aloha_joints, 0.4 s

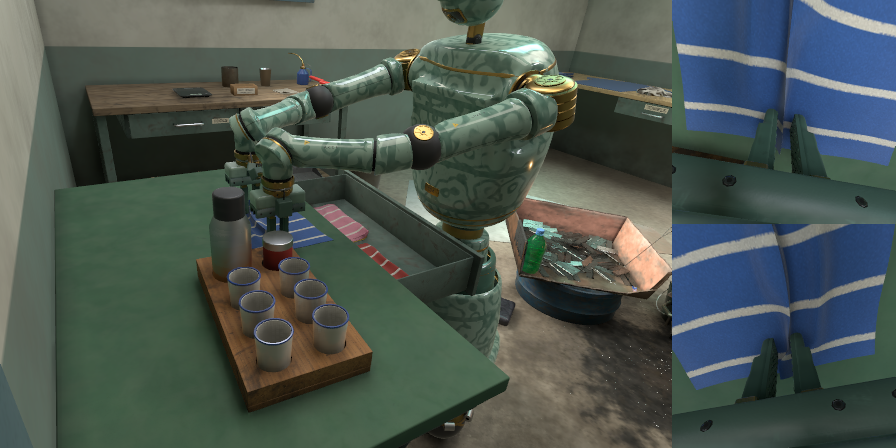R joints 84 11 -72 47 102 -107 -21, 644 -130 814, 0 1 -100, 100 -1 0, 15. L joints 83 -5 -63 32 91 -107 -23, 644 54 813, 0 0 -100, -100 1 0, 15. Torso joints 251. Base. Camera 967 854 1297, -45 -77 -45, -87 48 6
[1.454, -0.081, -1.105, 0.561, 1.592, -1.870, -0.409, 0.13, 1.458, 0.185, -1.253, 0.825, 1.773, -1.861, -0.375, 0.13, 0.251, 0.000, 0.000, 0.000]

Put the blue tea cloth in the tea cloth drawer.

[1.460, -0.101, -1.104, 0.507, 1.587, -1.855, -0.436, 0.03, 1.455, 0.180, -1.252, 0.811, 1.768, -1.854, -0.388, 0.05, 0.250, 0.000, 0.000, 0.000]
